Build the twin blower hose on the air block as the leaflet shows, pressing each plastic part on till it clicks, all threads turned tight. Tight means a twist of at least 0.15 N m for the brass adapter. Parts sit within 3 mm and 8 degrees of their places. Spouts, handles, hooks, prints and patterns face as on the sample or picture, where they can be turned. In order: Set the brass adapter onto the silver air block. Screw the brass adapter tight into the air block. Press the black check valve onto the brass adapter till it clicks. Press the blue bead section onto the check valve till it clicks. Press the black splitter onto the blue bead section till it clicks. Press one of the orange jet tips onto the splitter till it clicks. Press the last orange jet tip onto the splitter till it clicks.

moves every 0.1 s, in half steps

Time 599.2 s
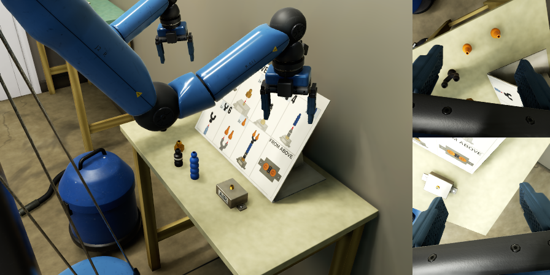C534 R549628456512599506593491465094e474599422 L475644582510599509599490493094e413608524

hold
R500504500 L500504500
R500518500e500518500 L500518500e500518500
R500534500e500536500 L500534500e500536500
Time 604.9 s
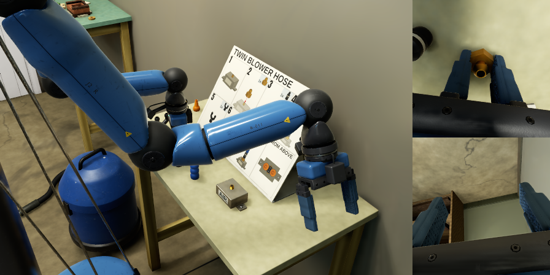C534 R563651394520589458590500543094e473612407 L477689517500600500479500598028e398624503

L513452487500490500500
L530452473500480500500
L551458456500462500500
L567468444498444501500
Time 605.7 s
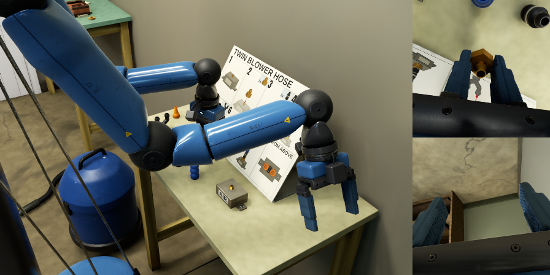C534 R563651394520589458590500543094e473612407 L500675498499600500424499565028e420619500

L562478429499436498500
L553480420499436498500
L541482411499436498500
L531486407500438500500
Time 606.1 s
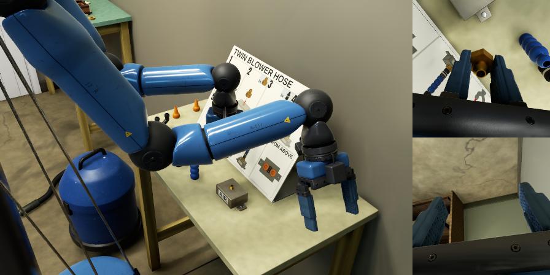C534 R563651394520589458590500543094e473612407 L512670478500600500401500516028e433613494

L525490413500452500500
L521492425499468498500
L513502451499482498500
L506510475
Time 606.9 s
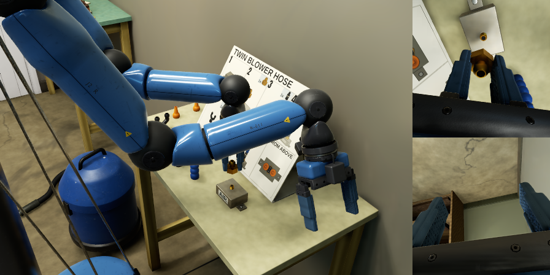C534 R563651394520589458590500543094e473612407 L516671463500600500400500495028e440607486

L501506495
L500514488
L500522484
L502530483500500500500
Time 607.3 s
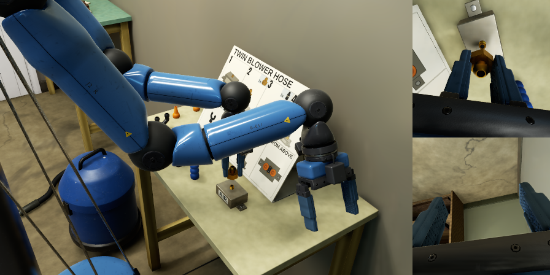C534 R563651394520589458590500543094e473612407 L517675460500600500400500495028e441607485

L500530488
L499524494
L499518498
L500514500
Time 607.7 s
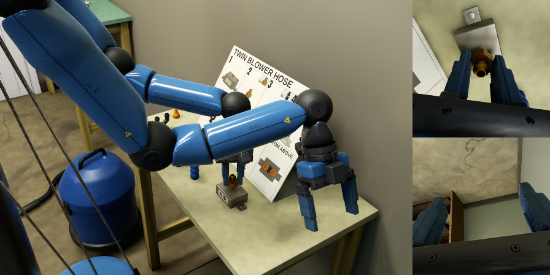C534 R563651394520589458590500543094e473612407 L517681459500600500400500495028e442605484

L500512500
L500510500
hold
L501502502
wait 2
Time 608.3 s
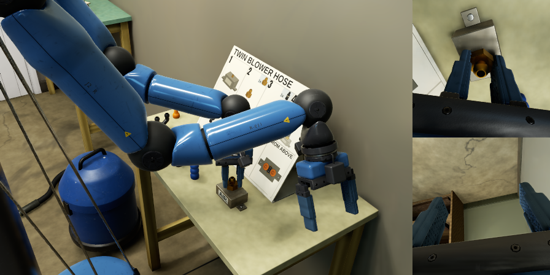C534 R563651394520589458590500543094e473612407 L516682459500600500400500495028e443605484

L501502502500544500500
L501502502500590500500
L501502502502606499500
R503500501 L504502502502608499500
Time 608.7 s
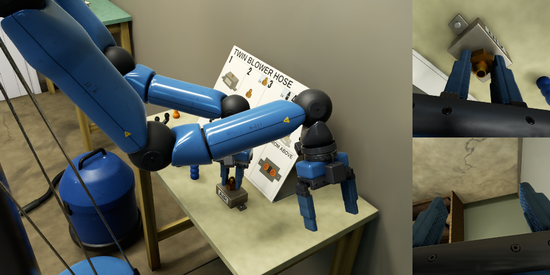C534 R562651394520589458590500543094e473612407 L516682459500600500411500546028e443605484

L504502502500608500500
L504502502500608500500
L505502501502608499500
L504502500499608498500
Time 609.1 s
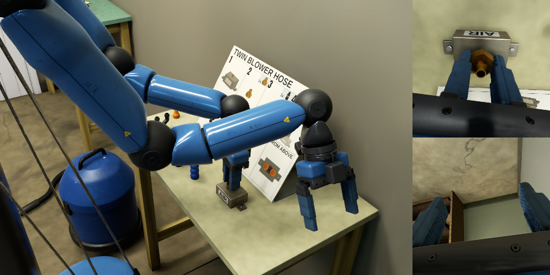C534 R563651394520589458590500543094e473612407 L516682459500600500462500593028e443605484

L504502500499608498500
L506500499499608498500
L506500499499608498500
L505500497499608498500
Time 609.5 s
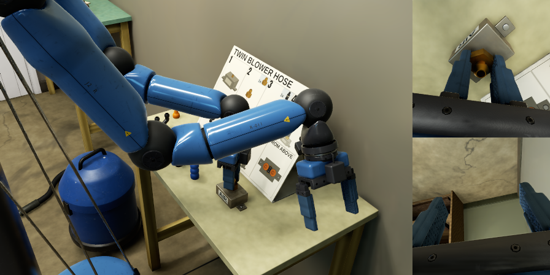C534 R563651394520589458590500543094e473612407 L516682460500600500550500587028e443605484

L505500497499608498500
L504500495499608498500
L504500495499608498500
L504500495500608500500
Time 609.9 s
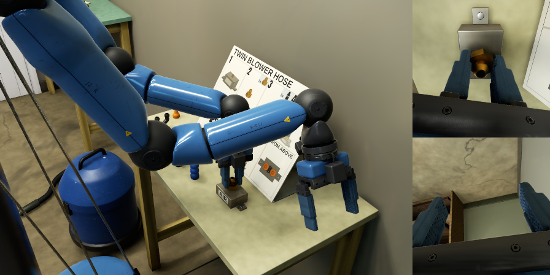C534 R563651394520589458590500543094e473612407 L516682460500600500594500533028e442605484

L503500494500608500500
L501500495498608501500
L501500495498608501500
L501500495498608501500
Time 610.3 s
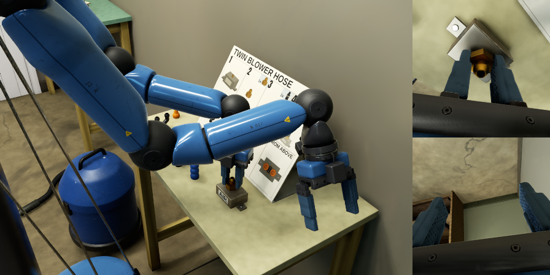C534 R563651394520589458590500543094e473612407 L517682460500600500584500446028e443605484

L499500494498608501500
L499500494498608501500
L498500497498608501500
L498500497500600500500
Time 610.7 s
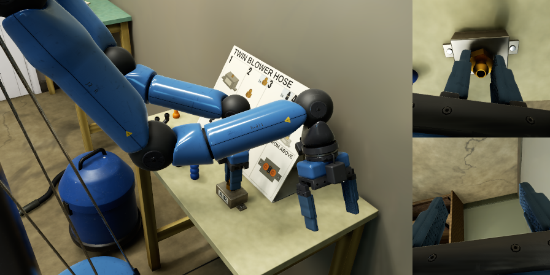C534 R563651394520589458590500543094e473612407 L517682459500600500528500404028e443605484

L498500497500562500500
L498500497498522501500
hold
hold
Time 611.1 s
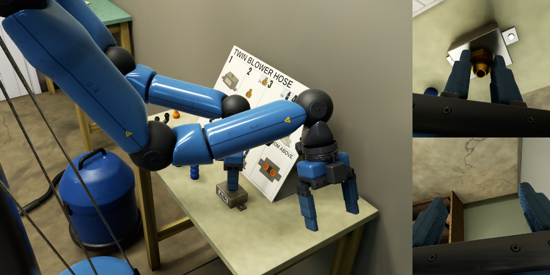C534 R563651394520589458590500543094e473612407 L517682459500600500491500400028e443605484

L496500498500500500514
hold
hold
L497500499
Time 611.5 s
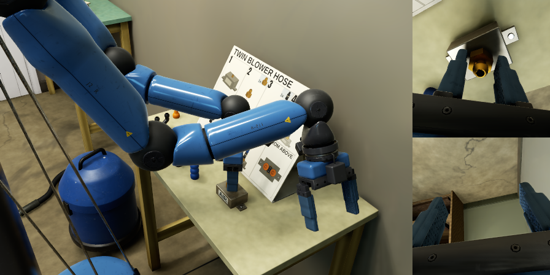C534 R563651394520589458590500543094e473612407 L517683459500600500490500400042e443605484

hold
hold
L500500500500498500500
L500504500500488500500
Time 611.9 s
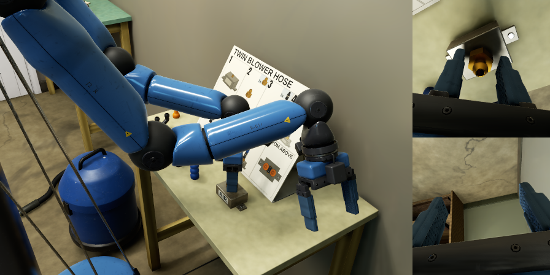C534 R563651394520589458590500543094e473612407 L516683459500600500491500400042e443605484

L500506500500472500500
L500504500500438500500
L499502498500408500500
L497500499500394500500
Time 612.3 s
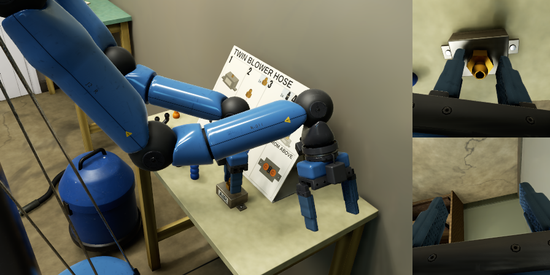C534 R563651394520589458590500543094e473612407 L517684459500600500535500406042e443605484

L498500501498390501500
L500500500498390501500
L500500500500390500500
L500500500500390500500
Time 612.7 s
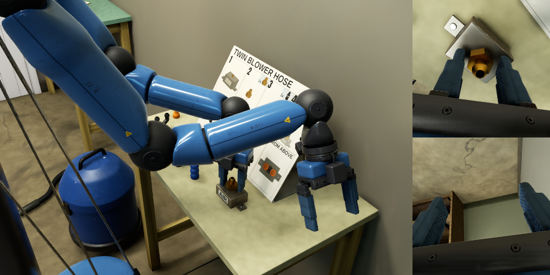C534 R563651394520589458590500543094e473612407 L517684459501600499593499463042e443605484

L500500500500390500500
L500498500501390502500
L500498500501390502500
L498500501500390500500
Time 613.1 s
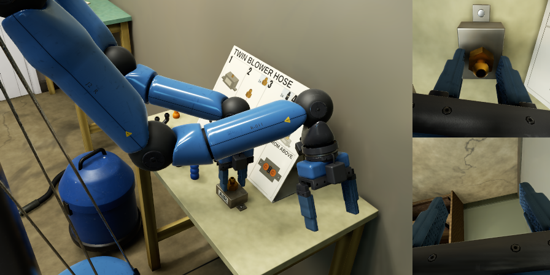C534 R563651394520589458590500543094e473612407 L517684459500600500590500544042e443604484

L498500501500390500500
L500500500500390500500
L500498500500390500500
L500498500500390500500
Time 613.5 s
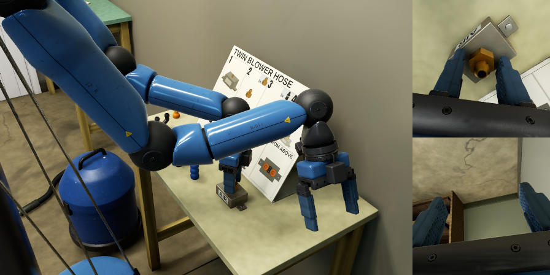C534 R563651394520589458590500543094e473612407 L517684459500600500527500596042e443604484

L500500500500390500500
L500500500500390500500
L498500501500390500500
L498498501500390500500
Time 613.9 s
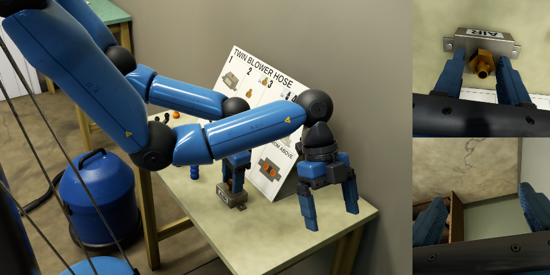C534 R563651394520589458590500543094e473612407 L517684459500600500446500584042e443604484

L499500498500390500500
L499500498500390500500
L500498500500390500500
L500498500500390500500
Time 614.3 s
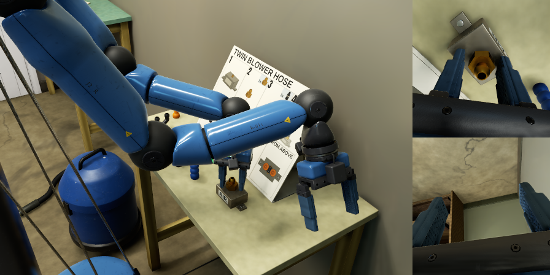C534 R563651394520589458590500543094e473612407 L517684459500600500401500517042e444604484

L500500500500396500500
L500500500500426500500
L500500500500458500500
L500500500500482500500
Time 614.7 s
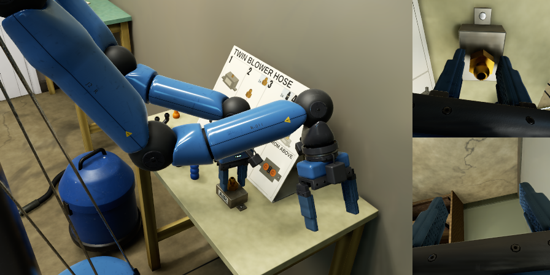C534 R563651394520589458590500543094e473612407 L517684459499600500408499461042e444604484

hold
hold
L498498501500500500460
L498498501500500500460
L500500500500500500460
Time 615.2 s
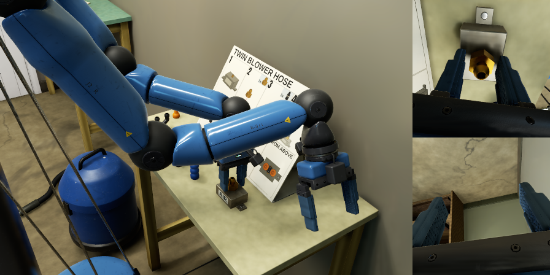C534 R563651394520589458590500543094e473612407 L517684459499600500409499458033e444604484

L499500498500500500466
hold
hold
L500500500500508500500
